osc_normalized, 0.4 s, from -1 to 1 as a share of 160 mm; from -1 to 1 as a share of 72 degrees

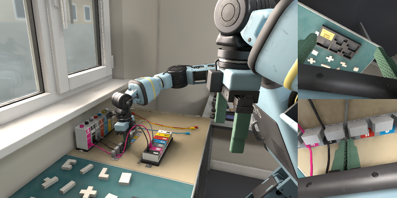R 609 -123 24, -10 1 -100, -22 -97 2, 3. L 330 350 341, 1 0 -100, 0 100 0, 110. Base. Camera 453 742 526, 7 -95 -31, -100 -8 1

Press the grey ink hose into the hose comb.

[0.000, 0.003, -0.017, 0.000, 0.000, 0.000, 0.66, 0.000, 0.000, 0.000, 0.000, 0.000, 0.000, -1.00, 0.000, 0.000, 0.000]
